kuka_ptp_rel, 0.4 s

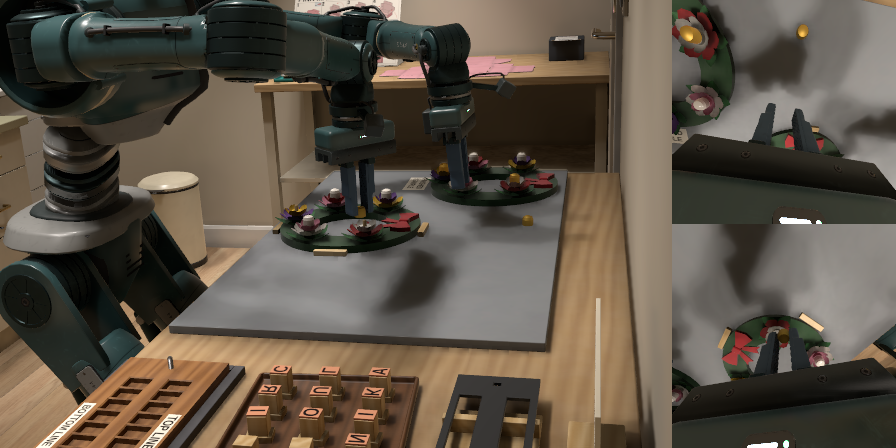R joints 92 20 -103 105 -91 78 -50, 394 -26 82, 0 -1 -100, -70 -71 0, 16. L joints 77 28 -81 85 -105 89 -129, 526 118 84, 8 0 -100, -9 -100 0, 25. Torso joints 374. Base. Camera 701 -1292 453, -25 92 -29, 97 24 -7

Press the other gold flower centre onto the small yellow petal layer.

R: PTP_REL {A1 -0.61, A2 -2.37, A3 0.09, A4 -2.07, A5 -0.13, A6 -0.05, A7 0.38}
R: GRIP(0.0)
L: PTP_REL {A1 1.88, A2 -12.72, A3 -0.08, A4 -27.89, A5 -0.43, A6 -4.60, A7 -11.56}
